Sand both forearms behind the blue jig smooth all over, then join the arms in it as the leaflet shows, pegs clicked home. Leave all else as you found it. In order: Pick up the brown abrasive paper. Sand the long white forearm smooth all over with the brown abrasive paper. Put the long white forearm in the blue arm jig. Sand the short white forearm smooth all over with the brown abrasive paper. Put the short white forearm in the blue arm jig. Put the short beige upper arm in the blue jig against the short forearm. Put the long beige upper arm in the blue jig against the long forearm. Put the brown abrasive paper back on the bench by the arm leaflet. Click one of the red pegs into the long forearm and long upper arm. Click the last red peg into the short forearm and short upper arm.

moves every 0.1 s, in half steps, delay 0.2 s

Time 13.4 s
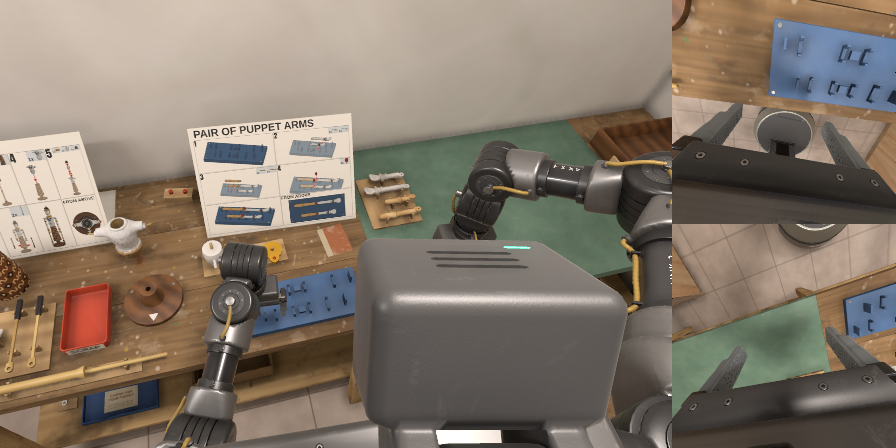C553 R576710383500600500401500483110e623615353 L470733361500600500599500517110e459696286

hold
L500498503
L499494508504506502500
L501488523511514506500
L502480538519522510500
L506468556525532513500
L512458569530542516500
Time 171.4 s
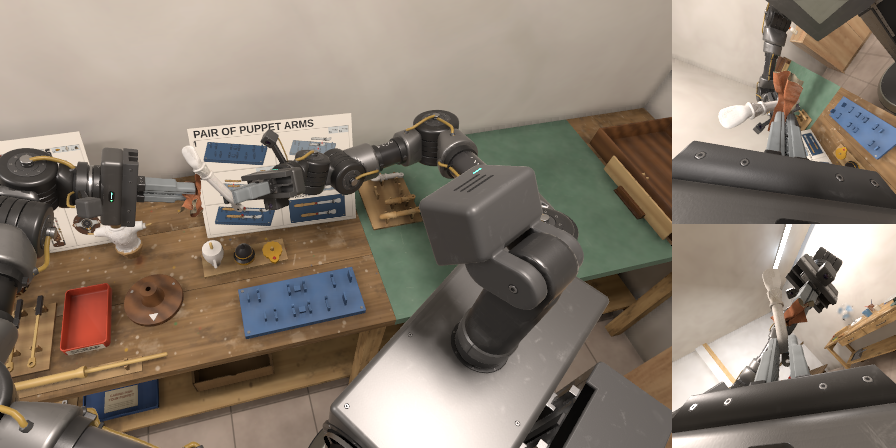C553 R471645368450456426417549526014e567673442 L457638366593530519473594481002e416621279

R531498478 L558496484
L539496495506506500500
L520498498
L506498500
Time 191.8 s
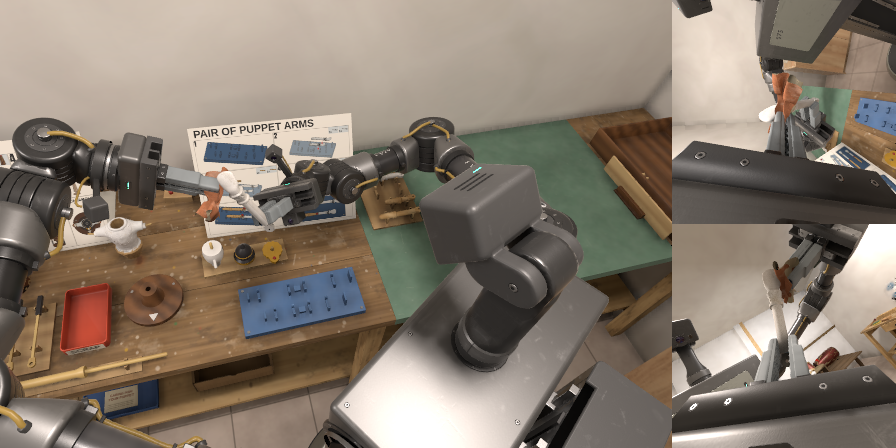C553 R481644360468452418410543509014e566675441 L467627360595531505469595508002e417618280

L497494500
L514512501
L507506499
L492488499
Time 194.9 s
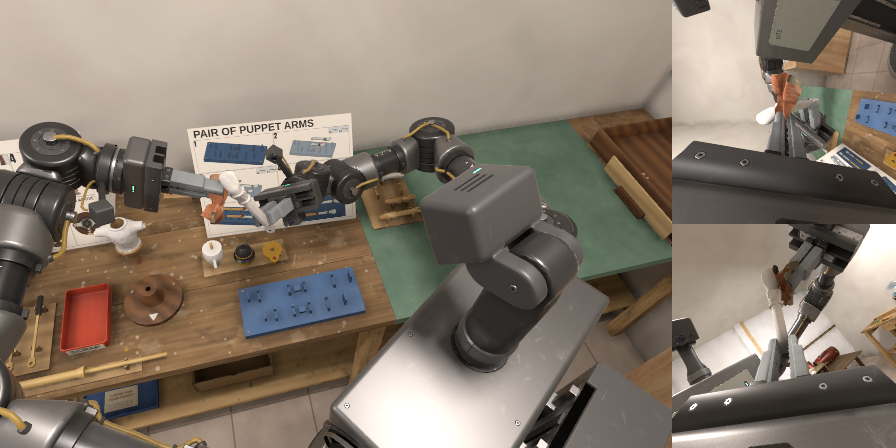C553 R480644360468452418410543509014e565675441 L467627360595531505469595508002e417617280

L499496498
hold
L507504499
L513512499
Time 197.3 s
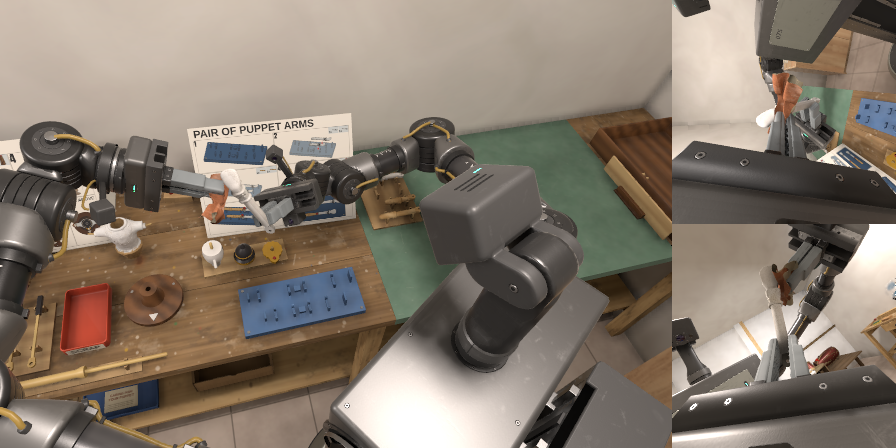C553 R480644360468452418410543509014e566675441 L467626360595531505469595508002e417617280

L499496498
L494490500
L508506501
L513512502
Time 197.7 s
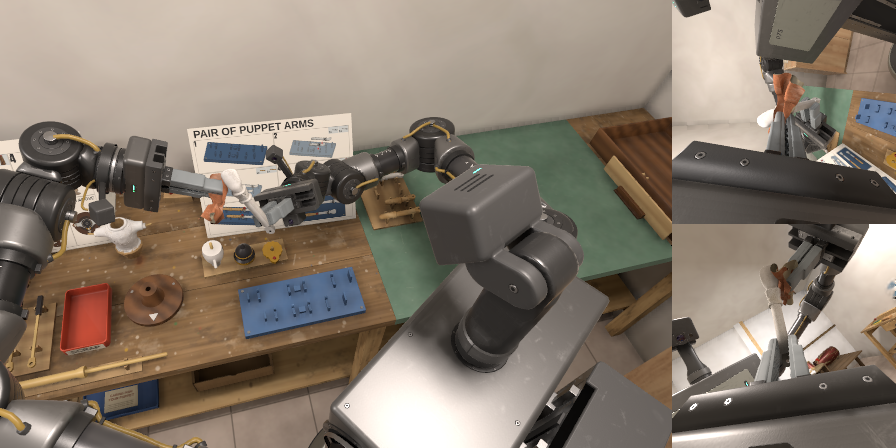C553 R480644360468452418410543509014e565675441 L467626360595531505469595508002e417617280

L497496500
L494490500
L508506501
L513512499
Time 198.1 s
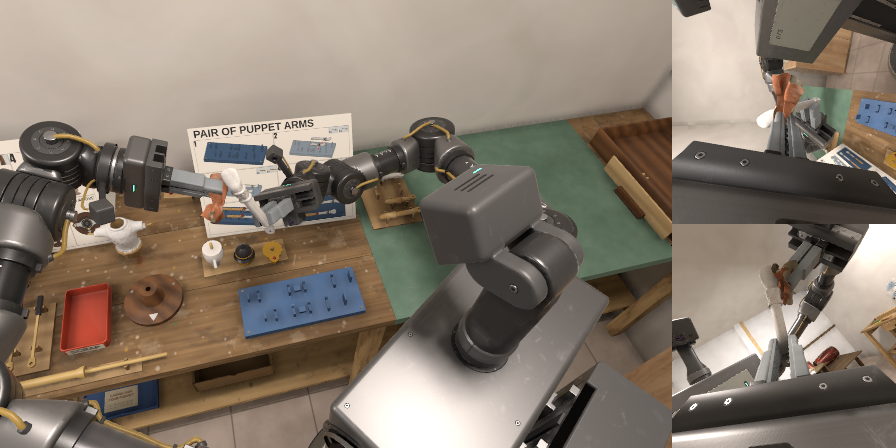C553 R480644360468452418410543509014e565675441 L467626360595531505469595508002e417617280

L499496498
hold
L508504501
L513512499
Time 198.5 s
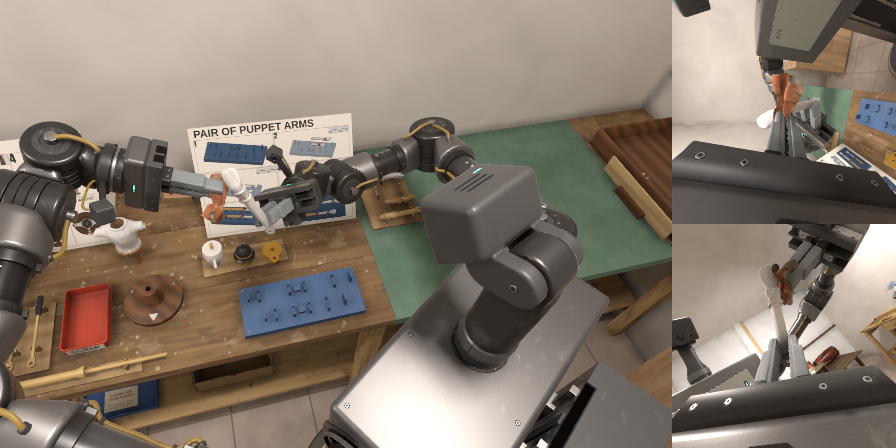C553 R480644360468452418410543509014e565675441 L467626360595531505469595508002e417617280

L499496498
hold
L508504501
L516516500
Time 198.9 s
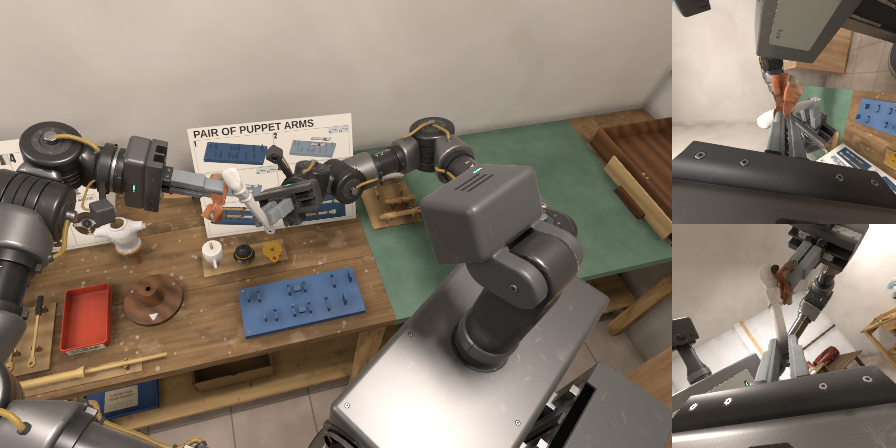C553 R480644360468452418410543509014e565675441 L467626360595531505469595508002e418617280

L507508496
L496498495
hold
hold
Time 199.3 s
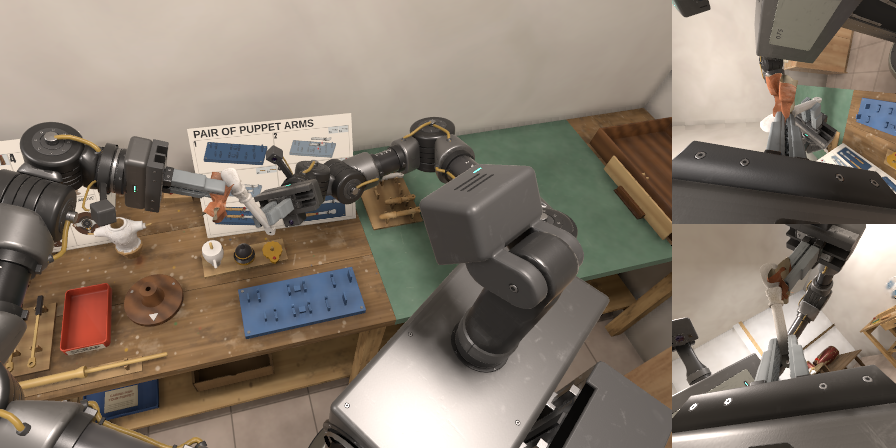C553 R481645360468453418411544509013e566675441 L468627360595531505469595508002e417617279

L500500497
hold
hold
hold
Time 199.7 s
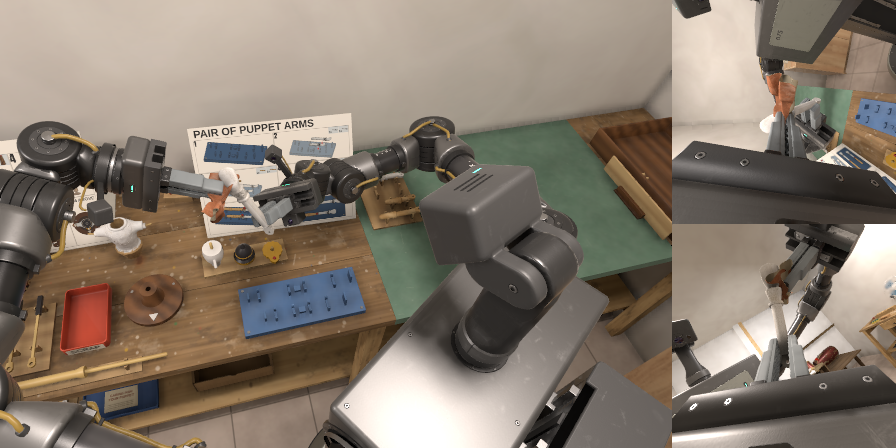C553 R480644360468453418411544509013e566675441 L467627360595531505469595508002e417617279

L493502498489508499500
L487504498477514498500
L482506500480512499500
L481506506
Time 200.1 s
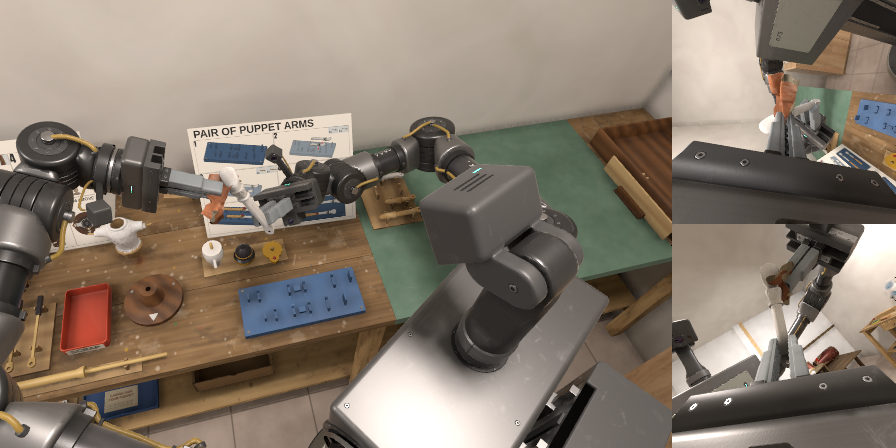C553 R480644360468452418411544510013e566675441 L466627359595531501469595505002e418618283

L483504507498500501500
L489500512500500503500
L497498518
L504500523500500503500
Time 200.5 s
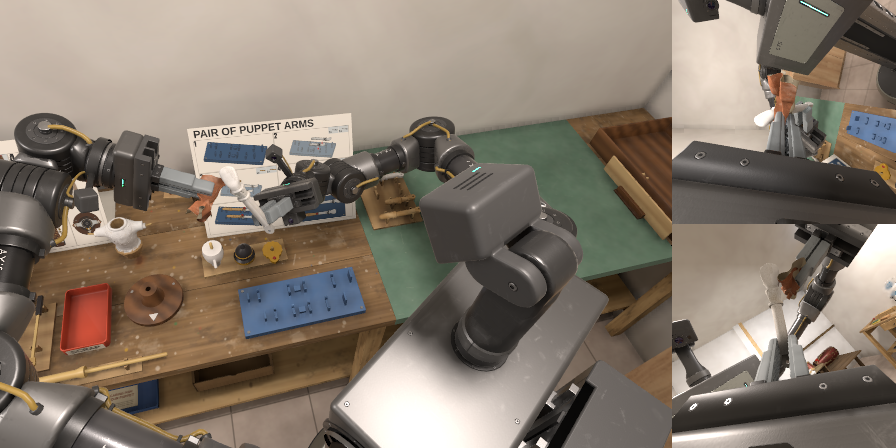C553 R480644360468452418411544509013e566675441 L463628360595531496469595500002e419619286

hold
L502500506
hold
hold
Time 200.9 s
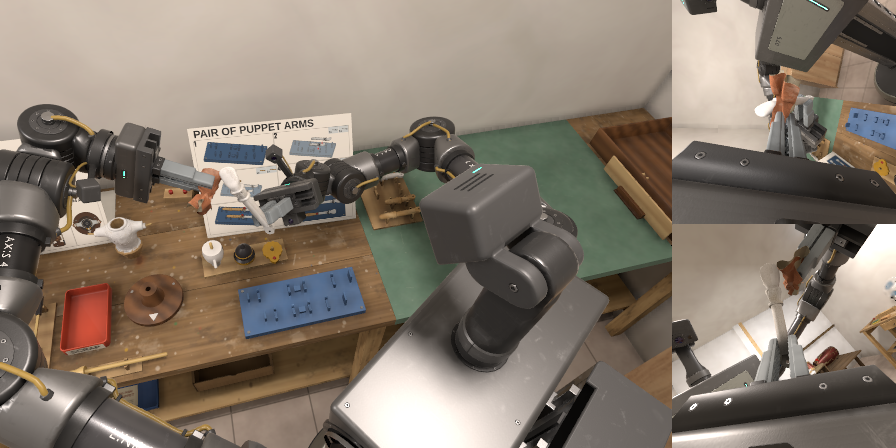C553 R480644361468452418411544509013e566675441 L463628364595532495468595499002e420618289

hold
hold
L506494500
L511490498497500500500
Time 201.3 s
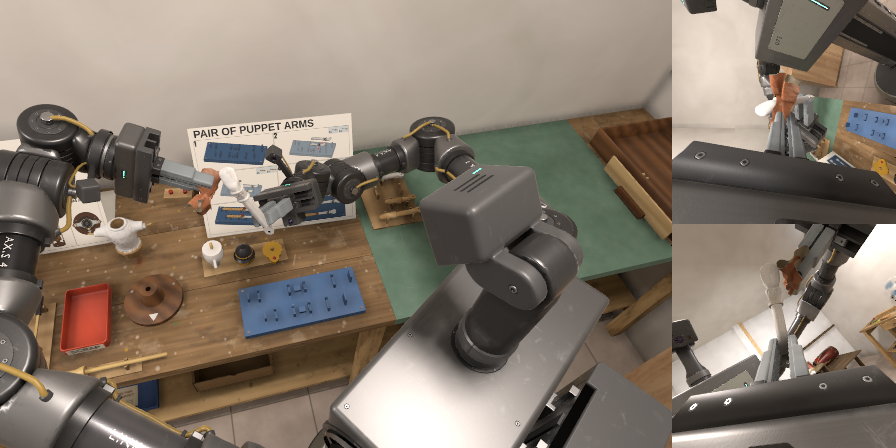C553 R480644360468452418411544509013e566675441 L463628363595532496468595499002e420618289

L514492498
L514498498
L513502499
L510504499
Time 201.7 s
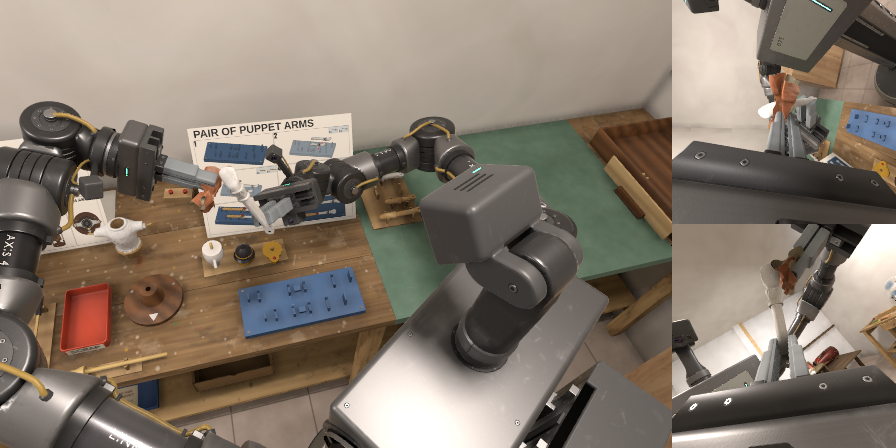C553 R480644360468452418411544509013e566675441 L465627363595532495468595498002e420617289

hold
hold
hold
hold
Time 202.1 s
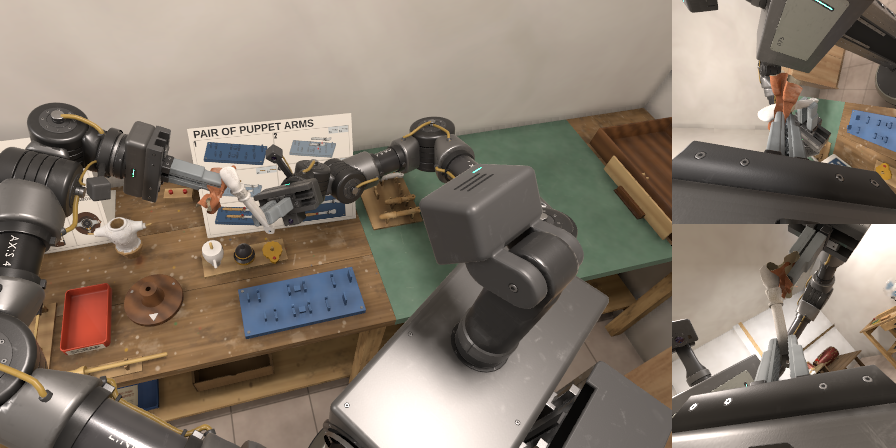C553 R480644360468452418411544509013e566675441 L467627363595532495468595498002e420618289

L503502500
L507506499
L506502500
L496488501
L496486501
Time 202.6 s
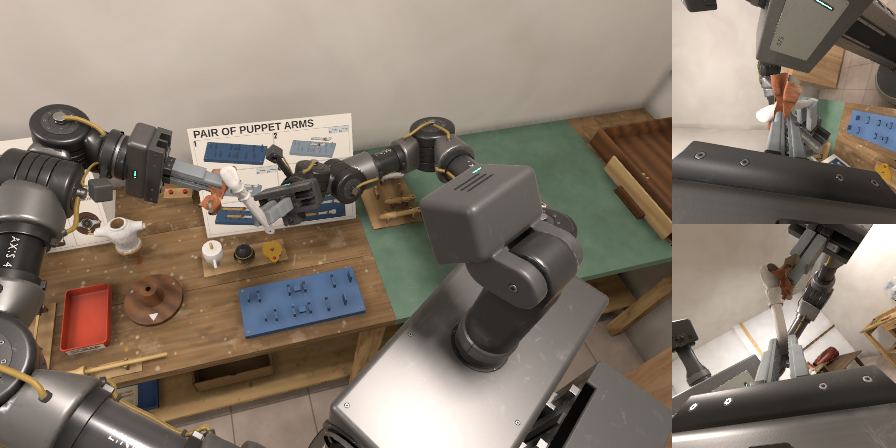C553 R480644360468452418411544509013e566675441 L467628363595532495468595498002e420618289

L509504498
L513512497
L500498500
L493488501
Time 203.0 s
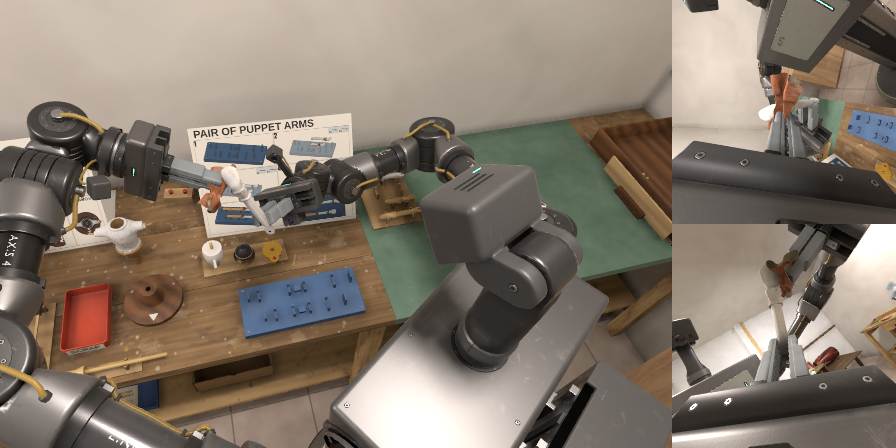C553 R481644360468452418410543509013e566675441 L468628363595532495468595498002e420618288

L506502500
hold
L500498500
L493488501
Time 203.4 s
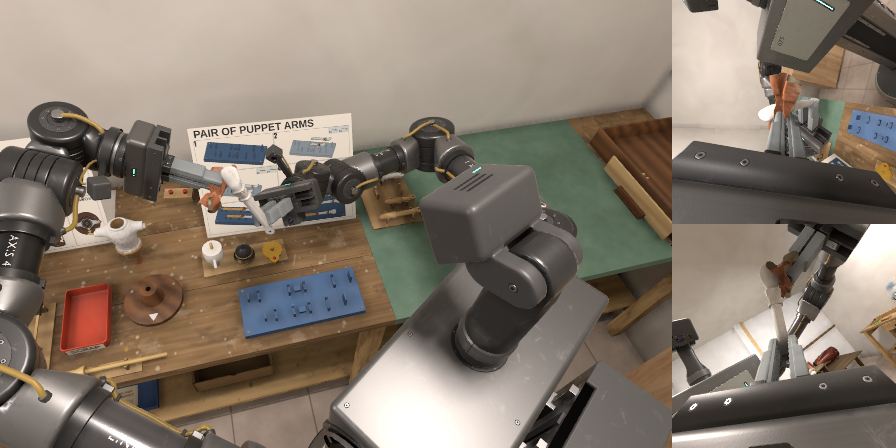C553 R481644360468452418410543509013e566675441 L468628363595532495468595498002e420618289

L506502500
L511510498
L500498500
L493488501
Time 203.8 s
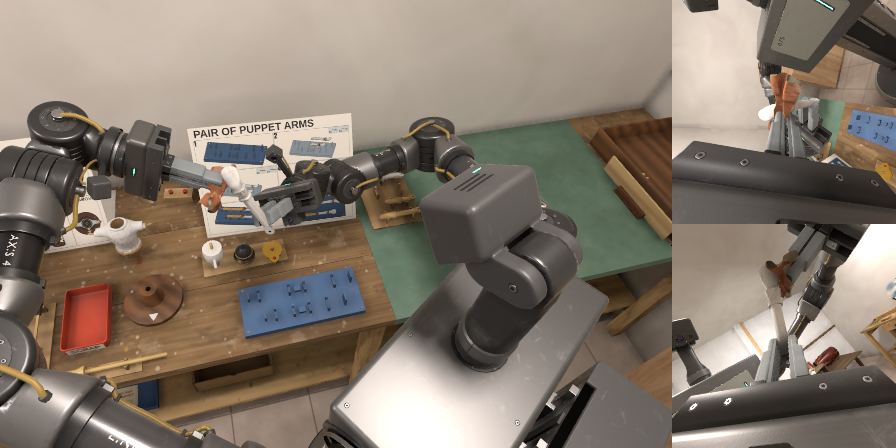C553 R481644360468452418410543509014e566675441 L468628363595532495468595498002e420618289

L504502499
L511512498
L500498500
L493488501
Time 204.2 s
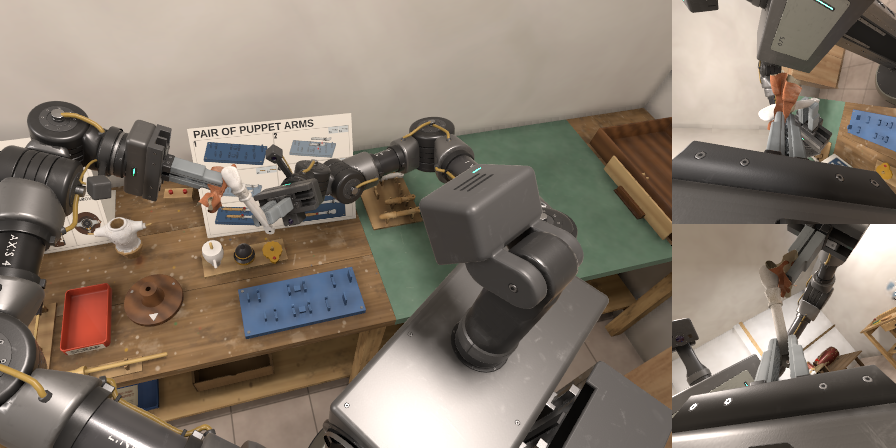C553 R481644360468452418410543509014e566675441 L468628363595532495468595498002e420618288

L506502500
hold
L500498500
L493488501
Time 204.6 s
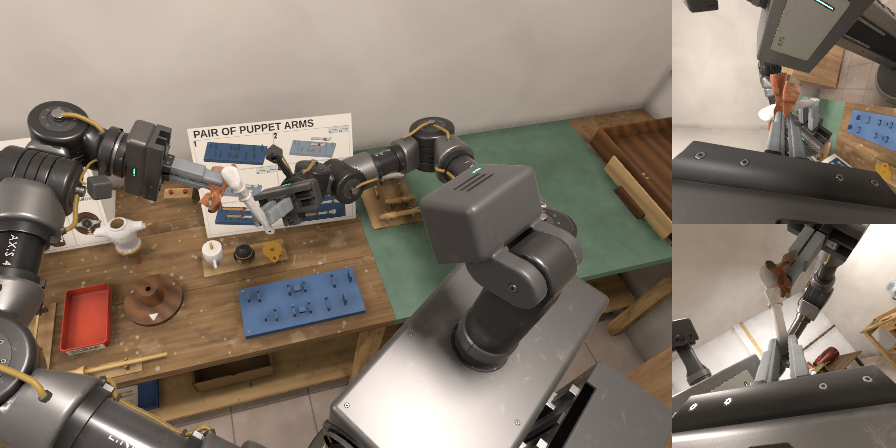C553 R481644360469452418410543509014e566675441 L468628363595532495468595498002e420617289

L506502498
L514514498
L507508499
L497496500
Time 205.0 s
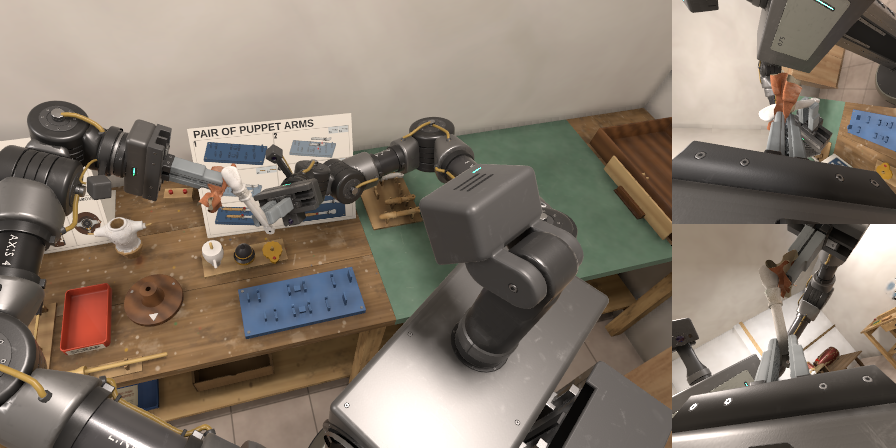C553 R481644360468452418410543509014e566675441 L468628363595532495468595498002e420617288

L496494501
hold
hold
hold
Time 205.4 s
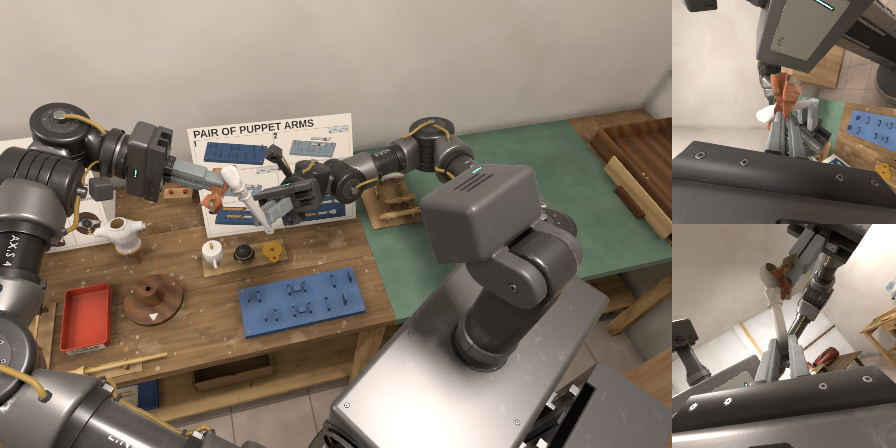C553 R480644360468452418410544509014e565675441 L467627363595532495468595498002e420617289

hold
L502500499
L506504498
L504502499
L494490500
L496488501
L508504501
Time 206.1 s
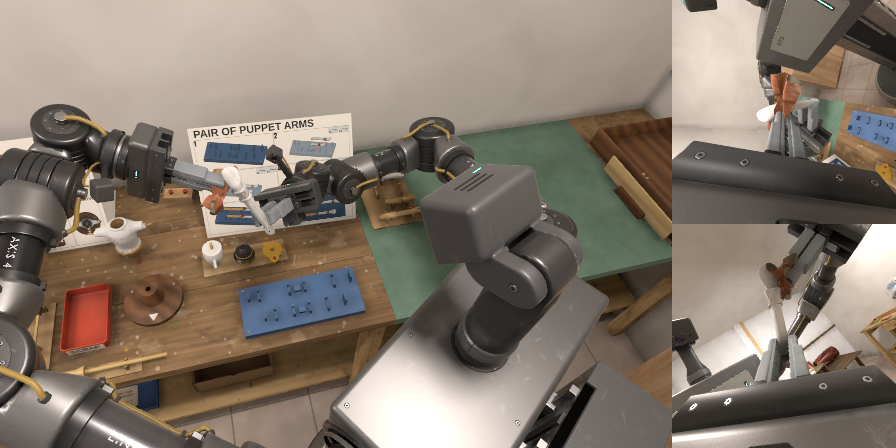C553 R481644360468452418410543509014e566675441 L467628363595532495468595498002e420617289

L513512499
L500498500
hold
L506502498
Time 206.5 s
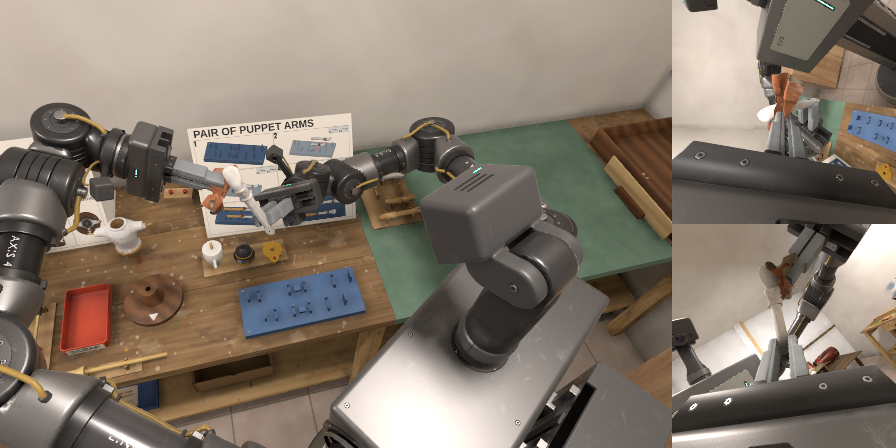C553 R481645360468452418410543509014e566675441 L468628363595532495468595498002e420617289

L511510498
L500498500
L493490501
L506502500
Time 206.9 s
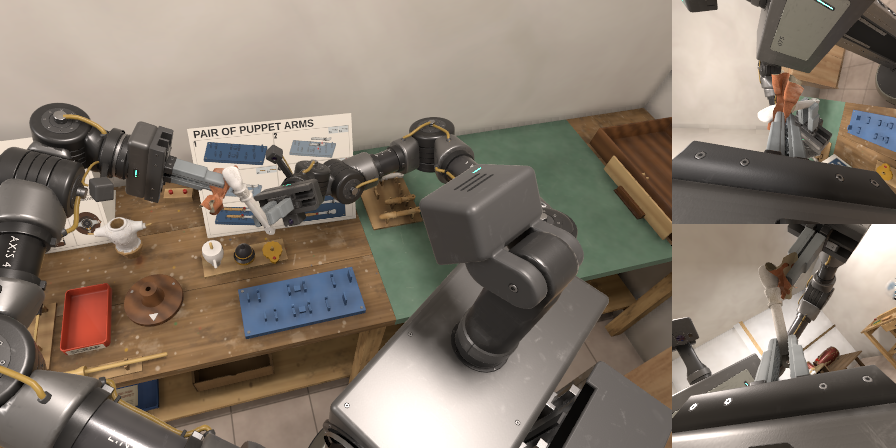C553 R481644360469452418410543509014e566675441 L468627363595532495468595498002e420617289

L513510499
L500498500
L494490500
L504502499
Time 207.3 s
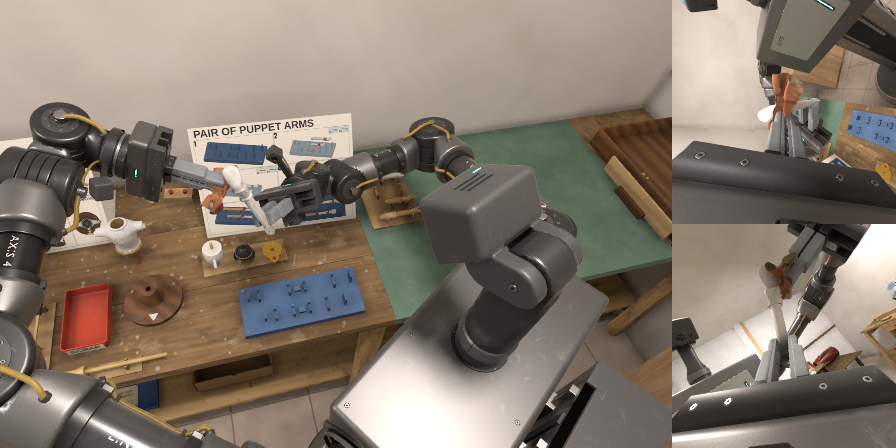C553 R481644360469452418410543509014e566675441 L468628363595532495468595498002e420617289

L511510498
L500498500
L494490500
L506502500
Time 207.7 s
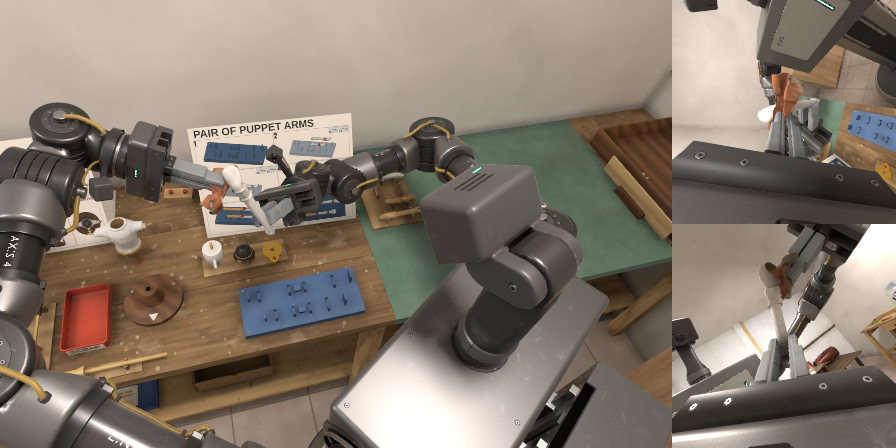C553 R481645360469452418410543509014e566675441 L468627363595532495468595498002e420617289

L511510498
L500498500
L493490501
L506502500
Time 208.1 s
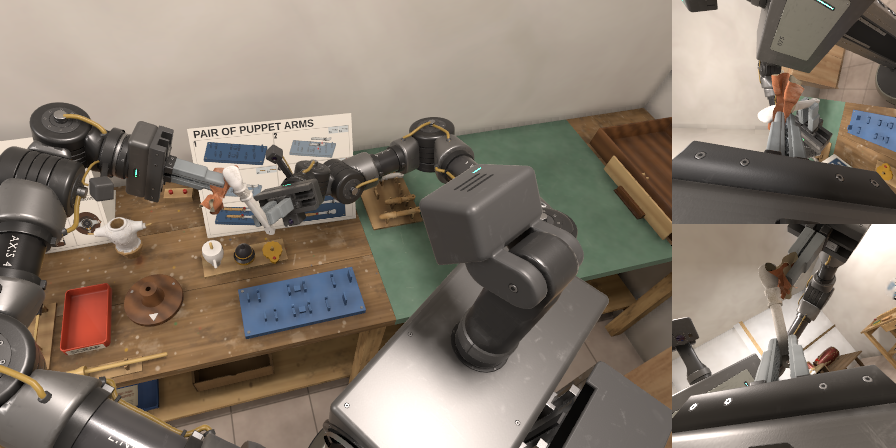C553 R481645360469452418410543509014e565675441 L468627363595532495468595498002e420617288

L511510498
L500498500
L494490500
L506502500
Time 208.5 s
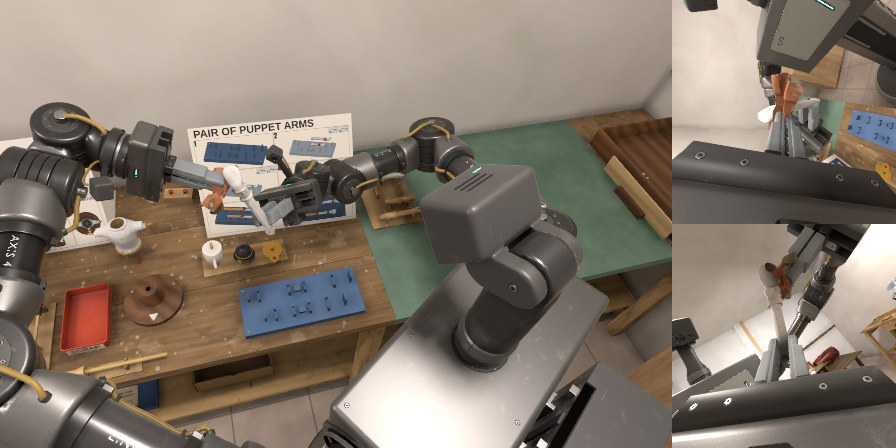C553 R481645360469452418410543509014e566675441 L468628363595532495468595498002e420617289

L511510498
L500498500
L494490500
L504502499
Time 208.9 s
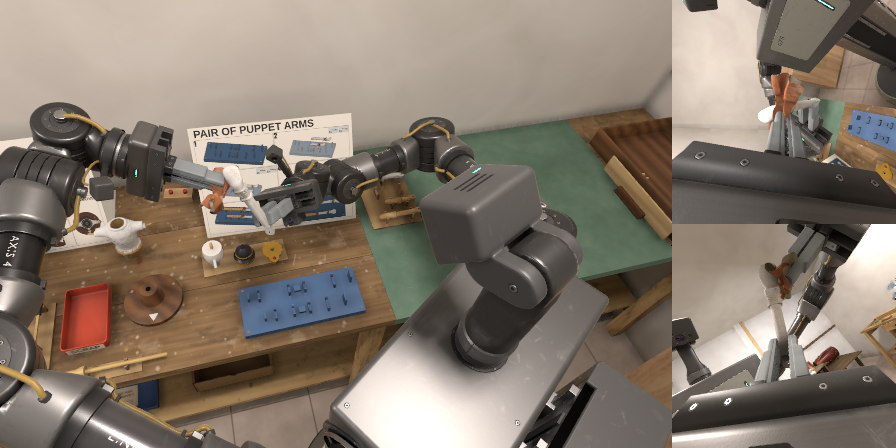C553 R481645360469452418410543509014e565675441 L468627363595532495468595498002e420617289

L511510498
L500498500
L493490501
L506502500
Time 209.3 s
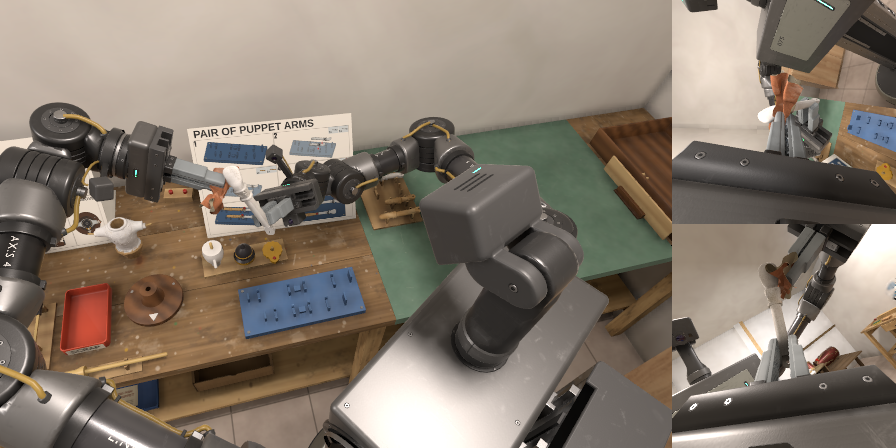C553 R481644360469452418410543509014e565675441 L468627363595532495468595498002e420617288

L514514498
L507508499
L497496500
hold
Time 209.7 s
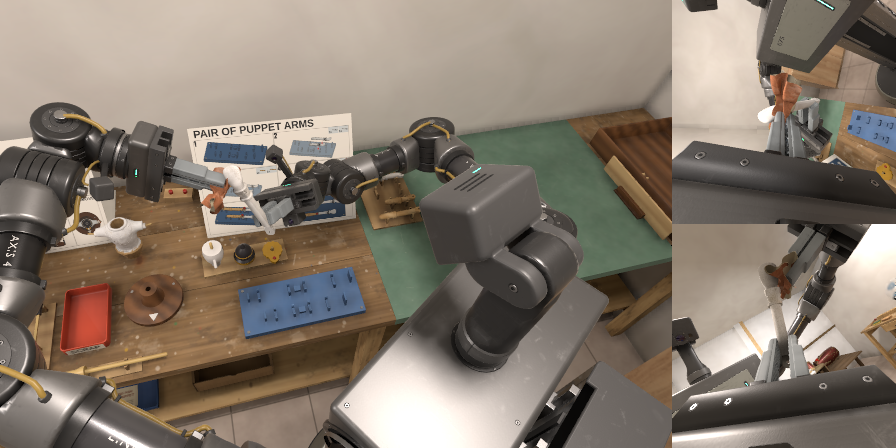C553 R481645360469452418410543509014e566675441 L468628363595532495468595498002e420618288

hold
hold
hold
hold
hold
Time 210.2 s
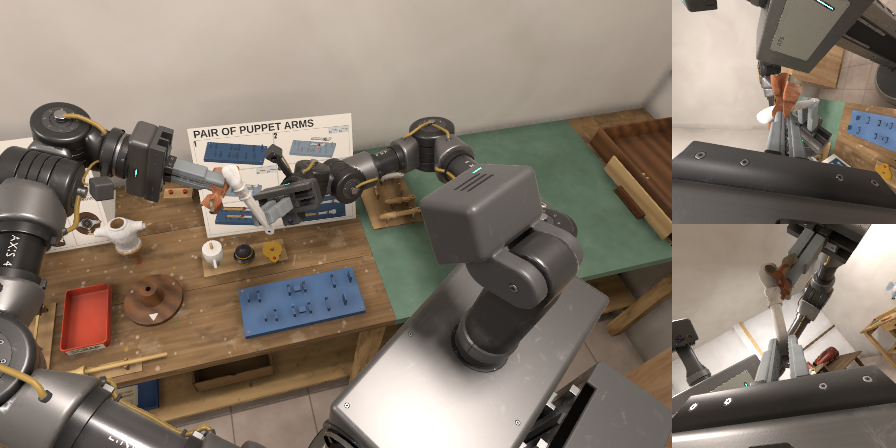C553 R480644360468452418410543509014e565675441 L467627363595532495468595498002e420617289

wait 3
L503500500
L504504502
L503502503
L495490504
hold
L507502499
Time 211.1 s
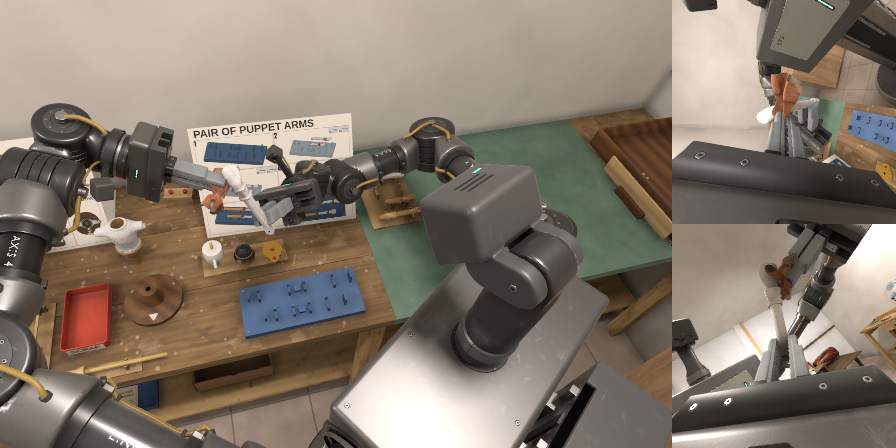C553 R480644361468452419410543509014e566675441 L467627364595532495468595498002e420617289

L514512498
L502500499
L493490501
L503500500
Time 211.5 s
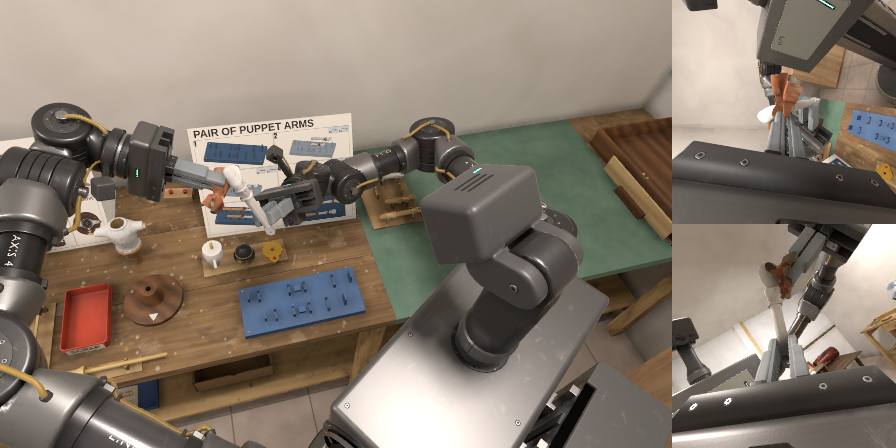C553 R481644360468452418410543509014e566675441 L468627364595532495468595498002e420618289

L513510499
L503500500
L494490500
L504500499
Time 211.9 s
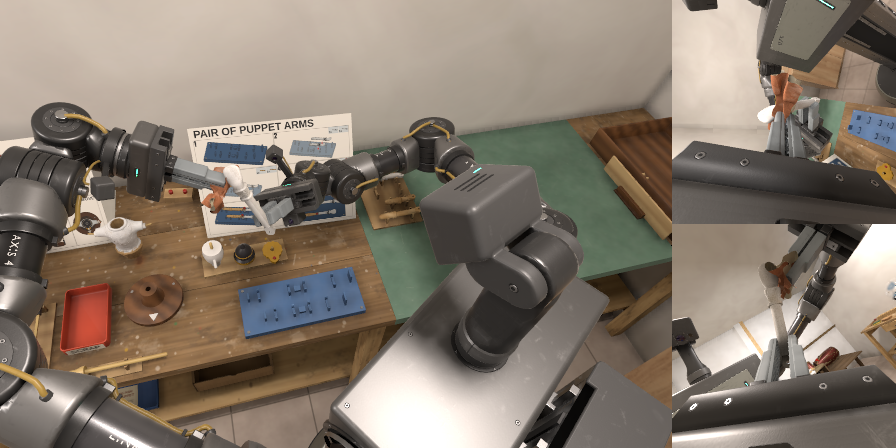C553 R481644360468452418410543509013e566675441 L468627364595532495468595498002e420617289

L511510498
L500500500
L493490501
L506500500
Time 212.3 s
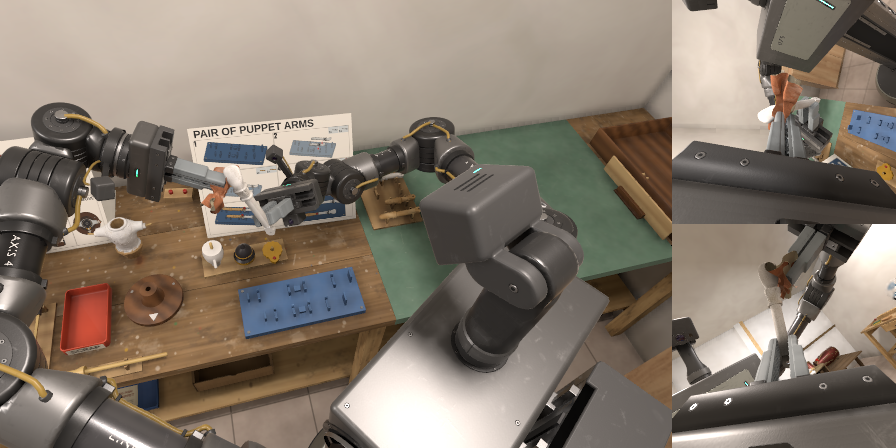C553 R481644360468452418410543509014e565675441 L468627364595532495468595498002e420617289

L513512499
L502500499
L493490501
L504500499
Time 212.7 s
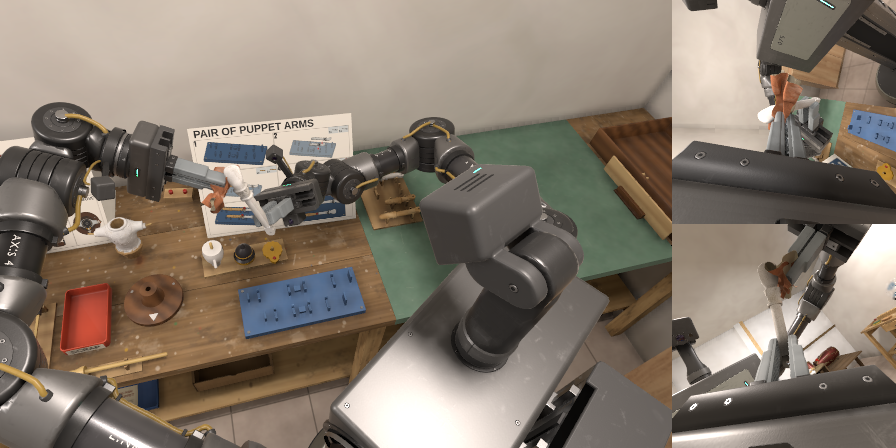C553 R481644360468452418410543509014e566675441 L468627364595532495468595498002e420617289

L513512499
L502500499
L493490501
L504500499
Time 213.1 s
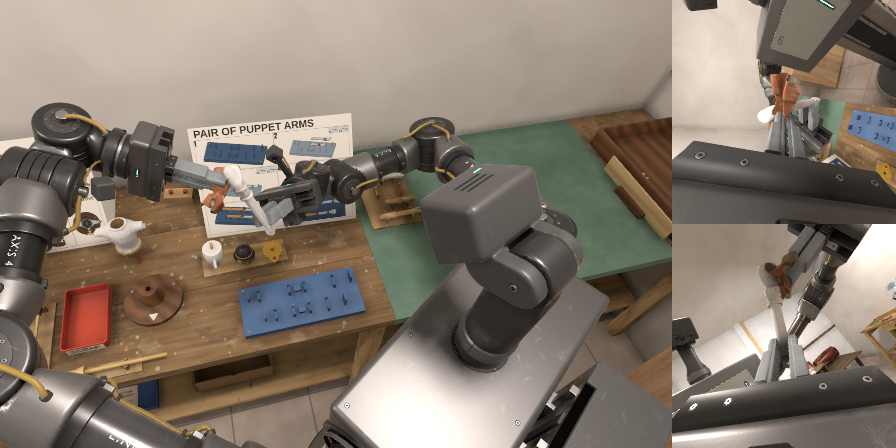C553 R481644360468452418410543509014e566675441 L468627364595532495468595498002e420617289

L513510499
L502500499
L493490501
L504500499
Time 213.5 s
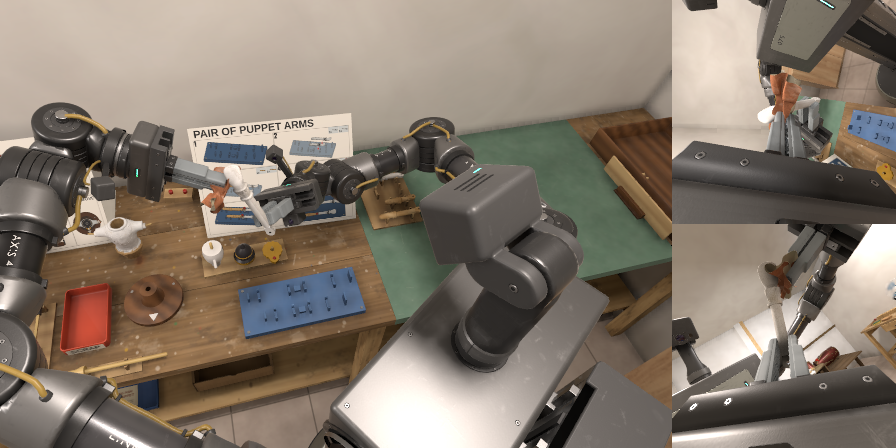C553 R481644360468452418410543509014e566675441 L468627364595532495468595498002e420617289

L514512498
L507510499
L498498501
hold
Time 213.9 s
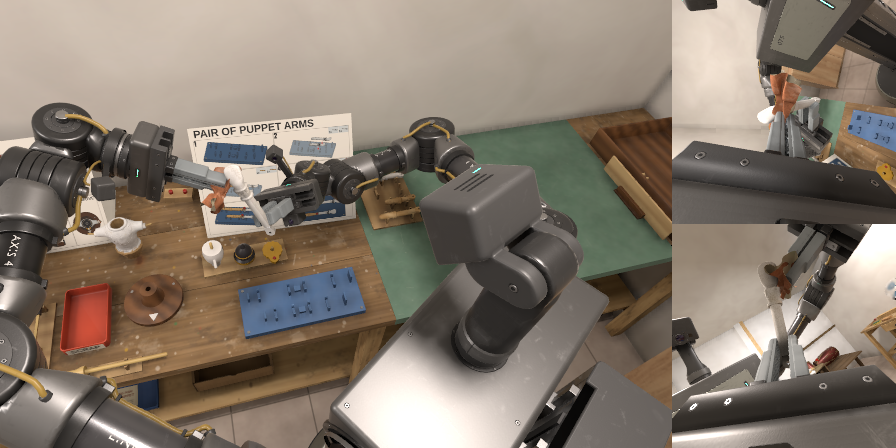C553 R481645360469452418410543509014e566675441 L468628364595532495468595498002e420618289

L500496500
hold
hold
L492502499494504500500
L486510499487508501500
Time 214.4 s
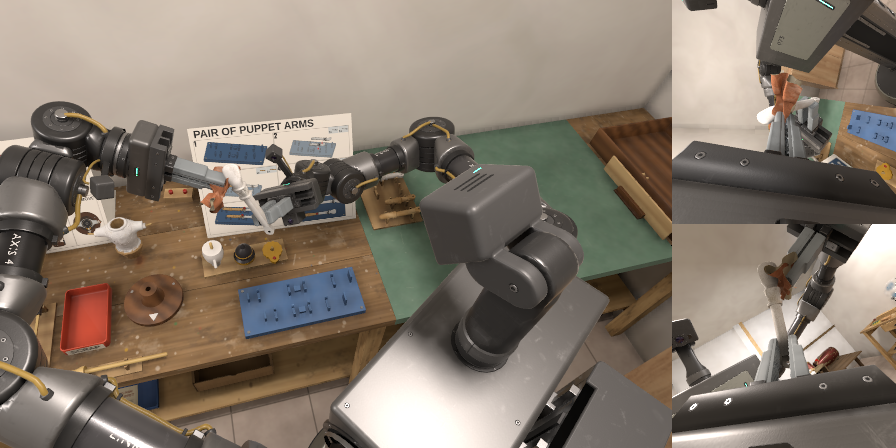C553 R480644360468452418410543509014e565675441 L468627364595532495468595498002e420617289

L489524499489506499500
L500534497495502497500
L513542494499500493500
L522544492501500492500
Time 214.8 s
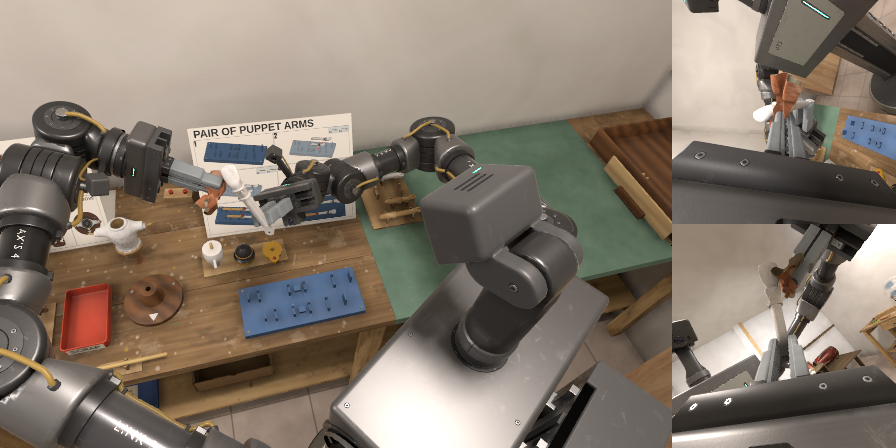C553 R480645361467452418411545509014e566675441 L466631364595531490468595494002e420619291

L527538492
L530530495
L529518496
L521512497
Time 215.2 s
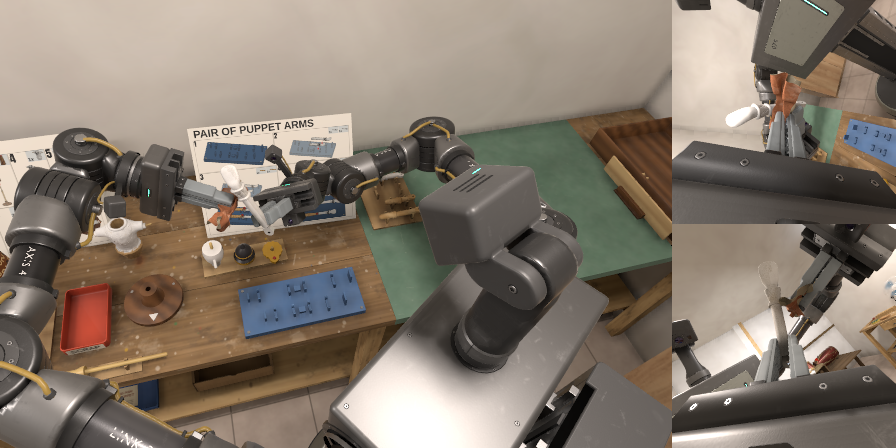C553 R480644360468452418411544509014e566675441 L471639362596527490472596494002e418623290

L514506498
L507504499499500498500
L504502499
hold
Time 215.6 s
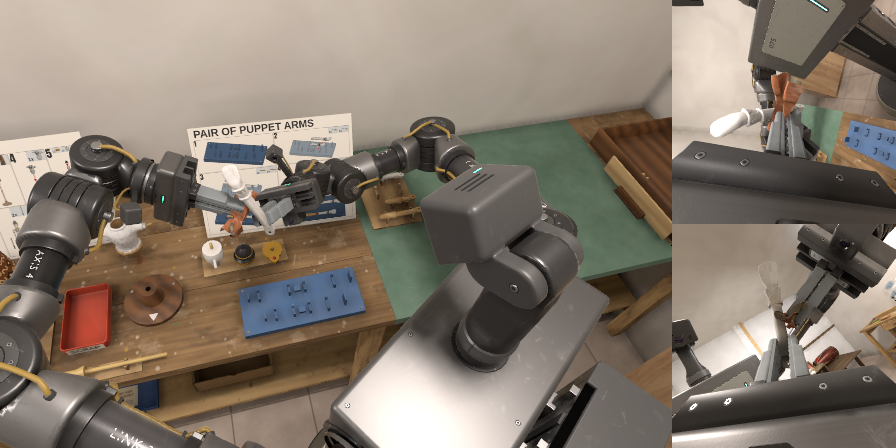C553 R480644360468452418411544509014e566675441 L474640362596527490472596494002e418624290

hold
hold
L501498504
L504500510
L504498502
